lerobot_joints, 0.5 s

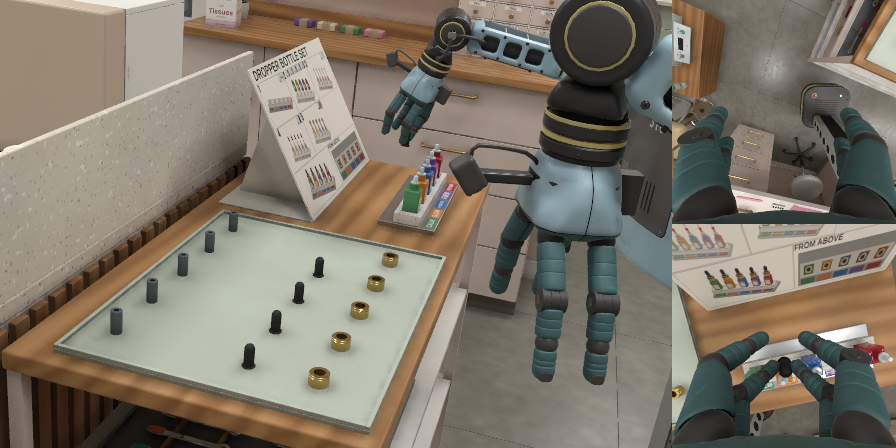R joints 105 120 -96 110 -102 80 -68, 317 -609 1020, 29 -18 -94, -53 -85 -1, 29, tips 19 -23 131, 19 23 131, -19 14 133, -19 -12 132. L joints 162 85 -134 112 -74 114 -62, 357 403 1162, 0 0 -100, 0 -100 0, 112, tips 19 66 131, 19 -66 131, -19 -66 131, -19 66 131. Torso joints 726. Base. Camera 585 973 1459, -10 -92 -38, -99 6 10
{"right_j1.pos": 105.4, "right_j2.pos": 120.3, "right_j3.pos": -96.4, "right_j4.pos": 109.8, "right_j5.pos": -102.0, "right_j6.pos": 80.4, "right_j7.pos": -68.3, "right_grip.pos": 26, "right_thumb_x.pos": 18.6, "right_thumb_y.pos": -22.8, "right_thumb_z.pos": 130.8, "right_index_x.pos": 18.6, "right_index_y.pos": 22.5, "right_index_z.pos": 131.3, "right_middle_x.pos": -18.6, "right_middle_y.pos": 14.1, "right_middle_z.pos": 132.9, "right_ring_x.pos": -18.6, "right_ring_y.pos": -12.2, "right_ring_z.pos": 132.3, "left_j1.pos": 162.2, "left_j2.pos": 85.2, "left_j3.pos": -133.6, "left_j4.pos": 111.8, "left_j5.pos": -74.0, "left_j6.pos": 114.5, "left_j7.pos": -62.1, "left_grip.pos": 100, "left_thumb_x.pos": 18.6, "left_thumb_y.pos": 66.1, "left_thumb_z.pos": 131.0, "left_index_x.pos": 18.6, "left_index_y.pos": -66.1, "left_index_z.pos": 131.0, "left_middle_x.pos": -18.6, "left_middle_y.pos": -66.1, "left_middle_z.pos": 131.0, "left_ring_x.pos": -18.6, "left_ring_y.pos": 66.1, "left_ring_z.pos": 131.0, "t1.pos": 726.3, "forward.pos": 0.0, "left.pos": 0.0, "turn_left.pos": 0.0}

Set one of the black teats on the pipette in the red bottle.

{"right_j1.pos": 106.3, "right_j2.pos": 121.5, "right_j3.pos": -88.2, "right_j4.pos": 86.6, "right_j5.pos": -100.1, "right_j6.pos": 85.1, "right_j7.pos": -89.3, "right_grip.pos": 26, "right_thumb_x.pos": 18.6, "right_thumb_y.pos": -22.1, "right_thumb_z.pos": 130.8, "right_index_x.pos": 18.6, "right_index_y.pos": 22.6, "right_index_z.pos": 131.2, "right_middle_x.pos": -18.6, "right_middle_y.pos": 9.0, "right_middle_z.pos": 131.3, "right_ring_x.pos": -18.6, "right_ring_y.pos": -6.7, "right_ring_z.pos": 130.5, "left_j1.pos": 162.2, "left_j2.pos": 85.1, "left_j3.pos": -133.5, "left_j4.pos": 111.7, "left_j5.pos": -73.9, "left_j6.pos": 114.5, "left_j7.pos": -62.1, "left_grip.pos": 100, "left_thumb_x.pos": 18.6, "left_thumb_y.pos": 66.1, "left_thumb_z.pos": 131.0, "left_index_x.pos": 18.6, "left_index_y.pos": -66.1, "left_index_z.pos": 131.0, "left_middle_x.pos": -18.6, "left_middle_y.pos": -66.1, "left_middle_z.pos": 131.0, "left_ring_x.pos": -18.6, "left_ring_y.pos": 66.1, "left_ring_z.pos": 131.0, "t1.pos": 725.9, "forward.pos": 0.0, "left.pos": 0.1, "turn_left.pos": 0.0}
